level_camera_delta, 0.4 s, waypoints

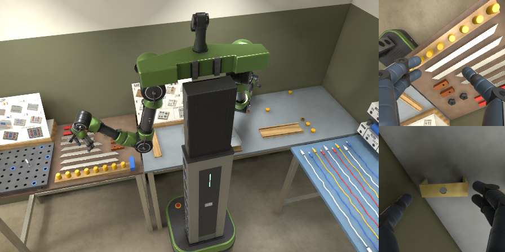R 442 1362 1813, 2 99 10, -17 11 -98, 95, tips 0 -57 146, 12 55 147, -12 55 147. L -606 1161 1097, 0 100 0, -88 0 47, 64, tips 0 41 145, 12 -40 146, -12 -40 146. Base. Camera 1423, -1 68 73, 100 2 0

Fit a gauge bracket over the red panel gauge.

R501528500498500500501t500501500i500500500m500500500 L500500500500500500501t500500500i500500500m500500500 B500500500
